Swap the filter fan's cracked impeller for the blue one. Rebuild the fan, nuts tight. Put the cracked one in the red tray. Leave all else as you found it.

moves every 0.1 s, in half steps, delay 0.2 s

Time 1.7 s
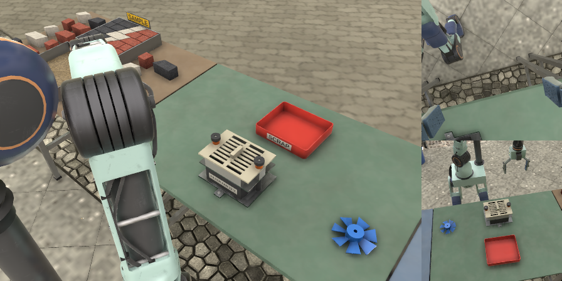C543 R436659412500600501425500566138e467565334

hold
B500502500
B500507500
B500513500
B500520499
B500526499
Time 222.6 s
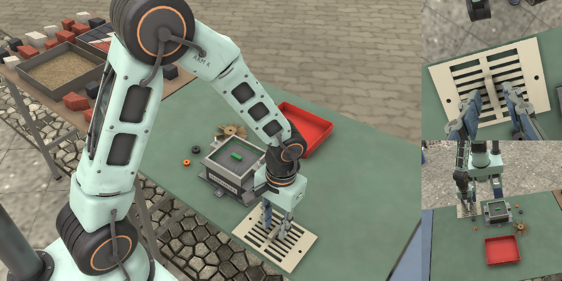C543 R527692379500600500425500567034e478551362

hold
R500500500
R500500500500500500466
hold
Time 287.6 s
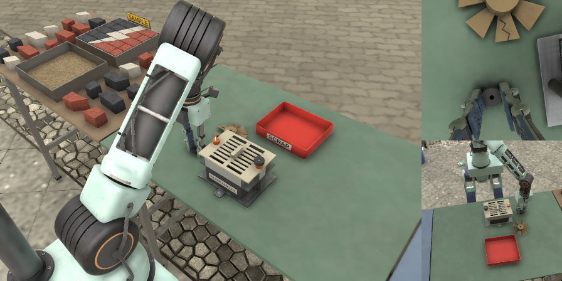C543 R476696455500600500580500440026e488570389

R520406482499486502500
R524410478499486502500
R527424477499486502500
R535432467500484500500
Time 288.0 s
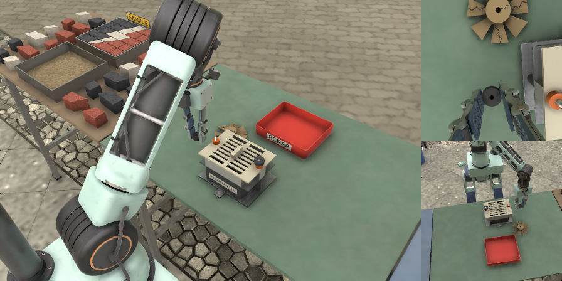C543 R479678452500600501585500448026e487563380

R548436457500484500500
R549454455499488502500
R543478464497490501500
R527504477498494499500
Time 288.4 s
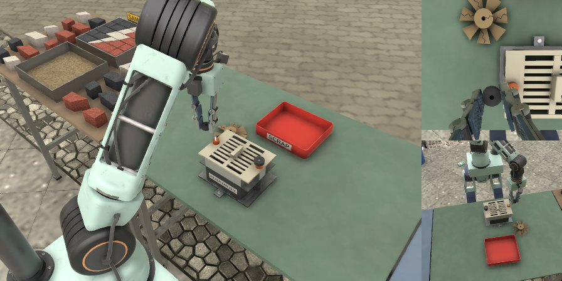C543 R487664445500600501590500457026e485556367

R514518488
R507516494
hold
hold
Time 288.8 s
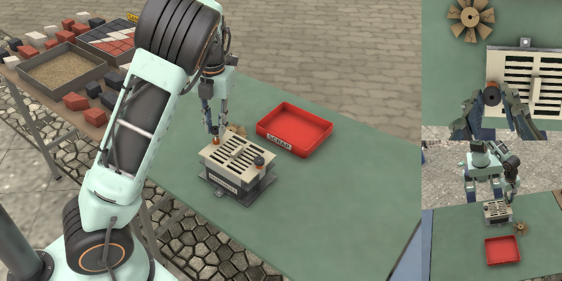C543 R493665440500600500592500461026e486555362

R499500502
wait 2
R500502500
R500508500
R500512500
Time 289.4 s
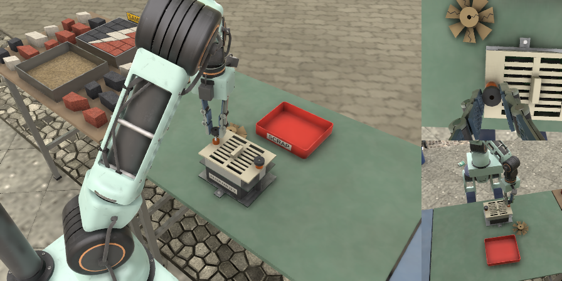C543 R493665440500600500592500461026e486555362

R500512500
R501512498
R501512498
R500500500
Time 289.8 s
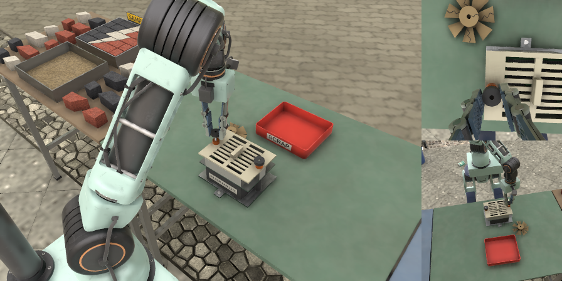C543 R493667440500600500592500461026e487555363

hold
hold
hold
hold
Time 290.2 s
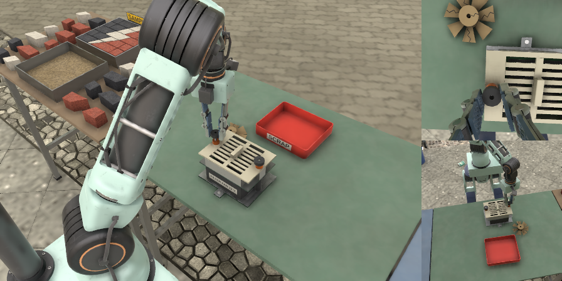C543 R492667440500600500592500460026e487555363

hold
R502500501
R504502502
R501502503
R499502502
R498502499
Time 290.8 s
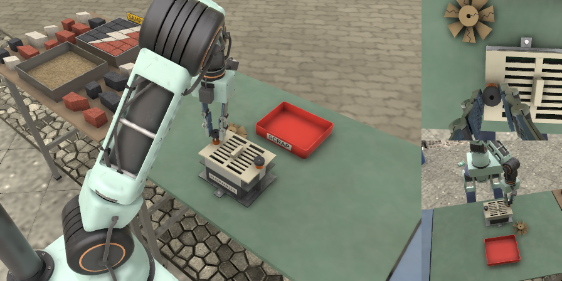C543 R493667440500600500592500461026e487556363

R496502498500498500500
R499502497
R503500497
R505500498
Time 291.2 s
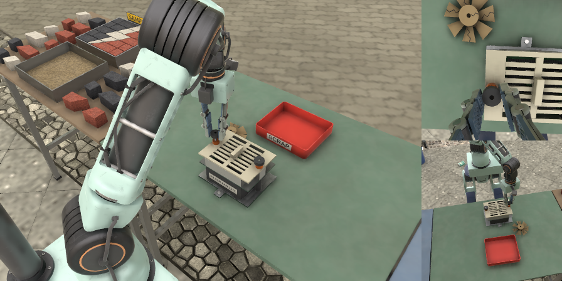C543 R492667440500600500592500461026e487556363

R504500500
R504500502
R503500503
R502500501
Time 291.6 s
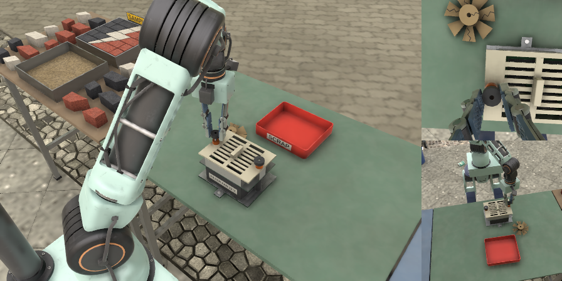C543 R493667440500600500592500461026e487556363

R500500500
hold
hold
R500502500
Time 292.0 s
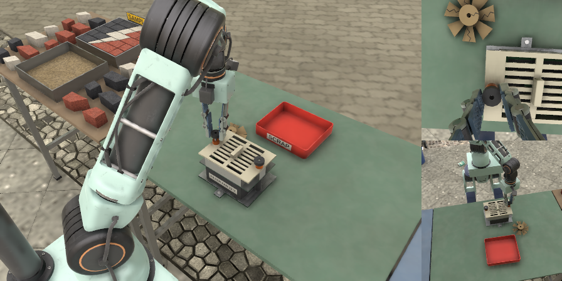C543 R493667440500600500592500461026e487556363

R500508500
R500512500
R500512500
R500508500
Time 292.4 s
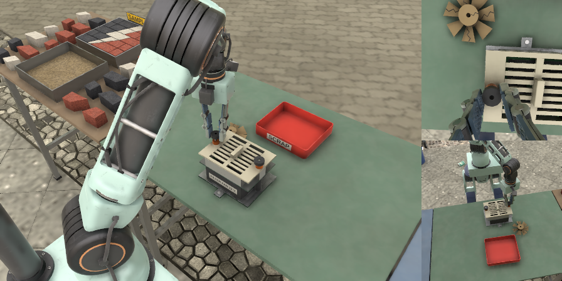C543 R493668440500600500592500461026e488556363

R500500500
hold
hold
hold
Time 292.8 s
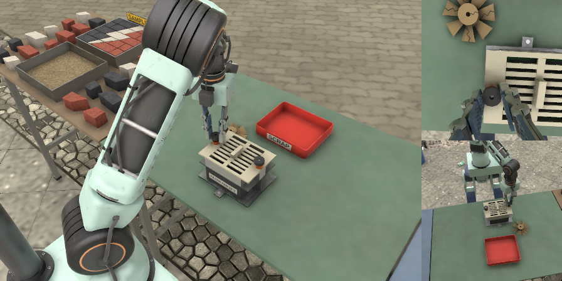C543 R492669440500600500592500461026e488556364

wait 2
R502502501500550500500
R503502499500600500500
R503504499500618500500
R503504499500620500500
R501504498500620500500
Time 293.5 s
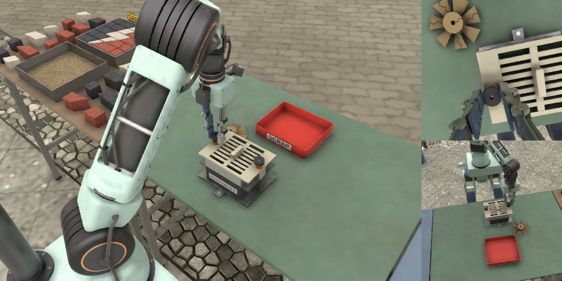C543 R492669440500600500572500431026e485555365

R501504498498620499500
R501504498498620499500
R501504498498620499500
R499504497498620499500
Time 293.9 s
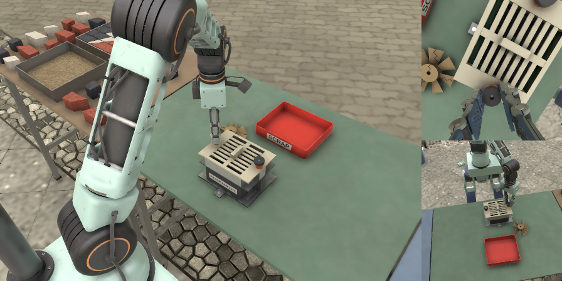C543 R493669440500600500491500400026e478552367

R499504497498620499500
R498504499497620501500
R498504499497620501500
R498504499497618501500
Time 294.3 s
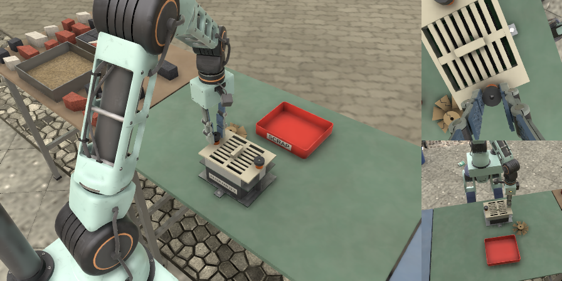C543 R493669440500600501417501445026e472551369

R498504499499620502500
R496504500499620502500
R496504500499618502500
R497504501499620502500
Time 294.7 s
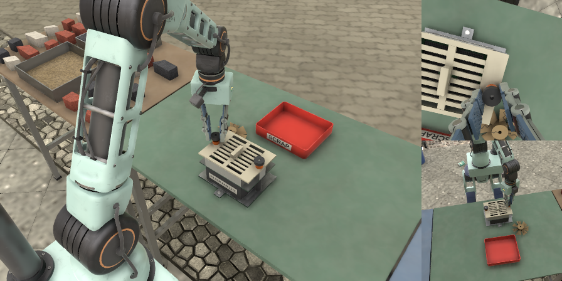C543 R493669440500600500405500531026e467550372

R497504501499620502500
R497502503500620500500
R497502503500620500500
R497502503500620500500
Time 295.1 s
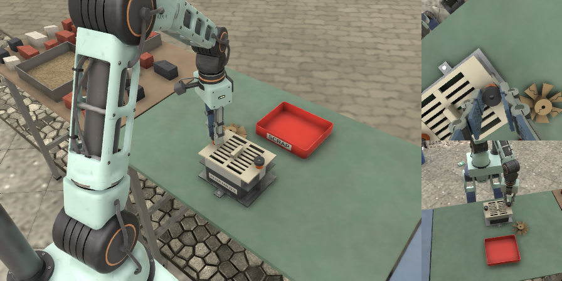C543 R493669440500600500465500594026e463550374

R498502504500620500500
R498502504500620500500
R498502504500618500500
R498502504500620500500
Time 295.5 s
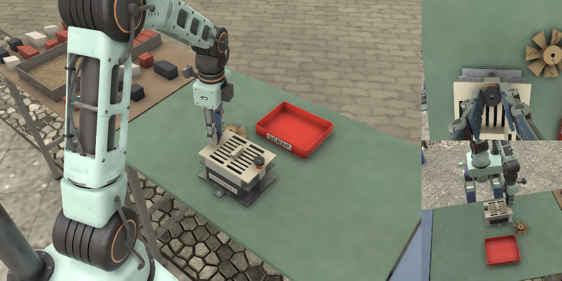C543 R493670440500600500551500586026e459550376

R498502504500620500500
R498502504500620500500
R498502504500612500500
R498502504500570500500
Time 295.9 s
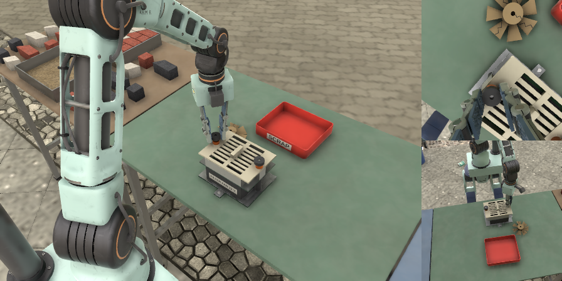C543 R493670440500600500599500514026e455551378

R498502504500524500500
hold
hold
R498502504500500500510
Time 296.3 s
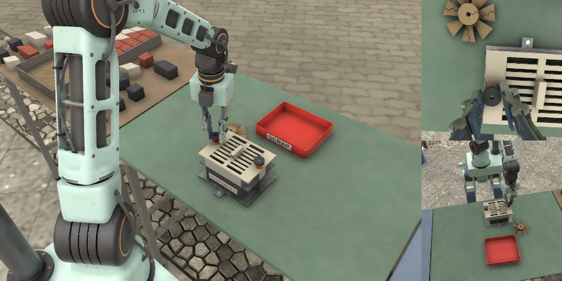C543 R493670440500600500592500461026e453551379

R498502504502500501509
R499502502
hold
R501500498499472502500
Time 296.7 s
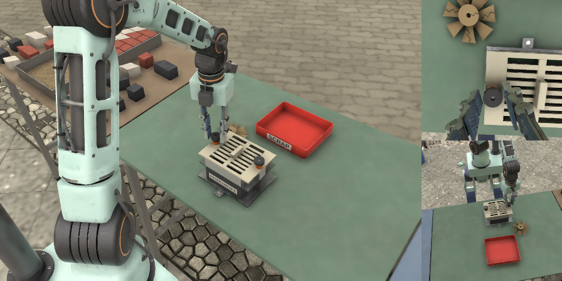C543 R493670440500600500592500460036e452551379

R501498498498424499500
R501498498500392500500
R500498500500384500500
R500500500500380500500
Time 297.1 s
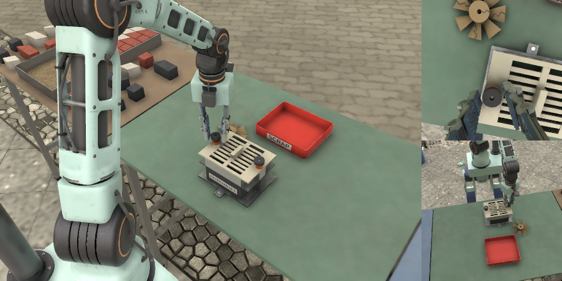C543 R493670440500600500599500486036e454551379

R500500500500378500500
R501500498500380500500
R500500500499382502500
R500500500499380502500
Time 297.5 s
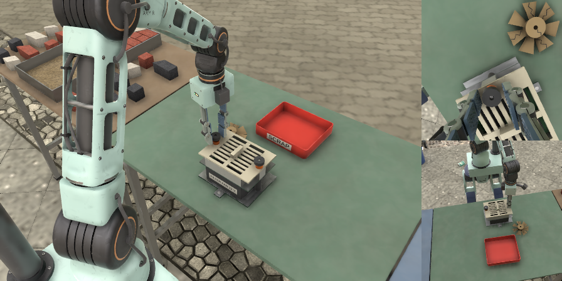C543 R493670440500600500573500568036e458550376

R500502500502380501500
R500500500502380501500e525500487
R500500500500382500500
R501500498500382500500
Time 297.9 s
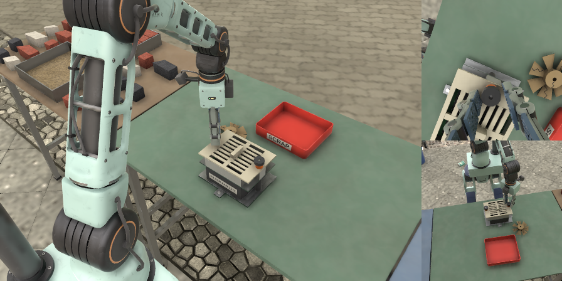C543 R493670440500600500492500600036e462550375

R500500500500380500500
R500500500500380500500
R500500500499382502500
R500500500499380502500
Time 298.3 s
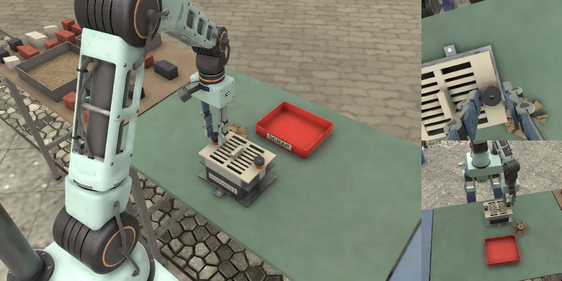C543 R493669440500600500417500556036e466551372

R500500500502380501500
R500500500502380501500
R501500498500380500500
R500502500500382500500
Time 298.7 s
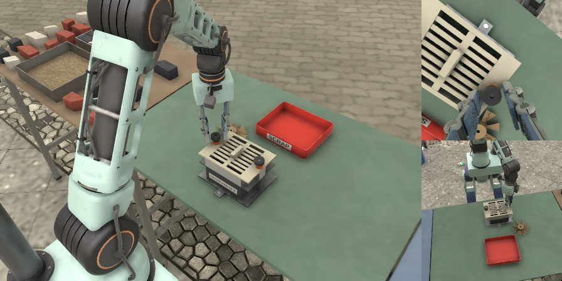C543 R493669440500600500404500471036e471551370

R500502500500382500500
R501500498500380500500
R500500500502380501500
R500500500502382501500
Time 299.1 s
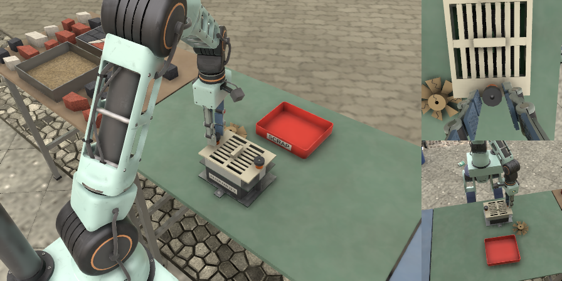C543 R493670440500600500463500407036e476552369

R500500500500380500500
R500500500500382500500
R500500500502382501500
R501500498502408501500
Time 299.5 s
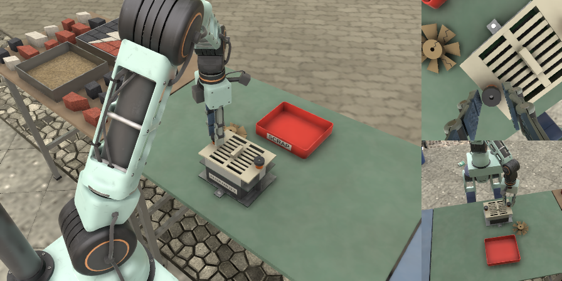C543 R493670440500600500550500414036e482554366

R501500498500456500500
hold
hold
hold
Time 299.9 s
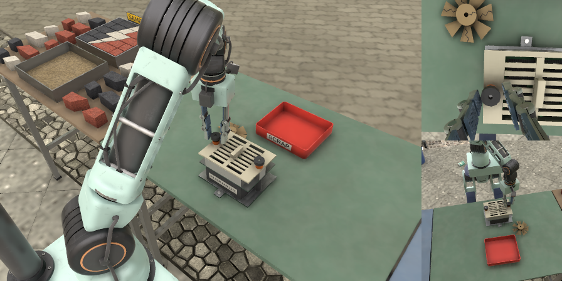C543 R493669440500600500592500461036e487556364

R500500500500500500482
hold
hold
R502500501
hold
